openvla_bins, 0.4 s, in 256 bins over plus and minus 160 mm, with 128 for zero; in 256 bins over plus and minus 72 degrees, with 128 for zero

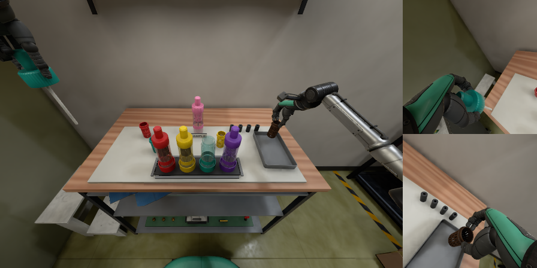R 359 -57 628, 0 74 67, 2 -67 74, 35, tips 15 22 124, 24 72 125, 7 72 125, -10 42 56, -22 42 51. L -397 -154 326, 1 75 66, 91 27 -31, 50, tips 15 -14 124, 24 -78 125, 6 -80 126, -10 -43 56, -22 -42 51. Base. Head 0 38. Camera 521, 0 -75 -67

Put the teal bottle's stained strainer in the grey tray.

131 141 140 131 130 126 53 128 128 128 128 128 128 128 128 128 128 128 128 128 128 128 128 128 128 128 128 128 93 128 128 128 128 128 128 128 128 128 128 128 128 128 128 128 128 128 128 128 128
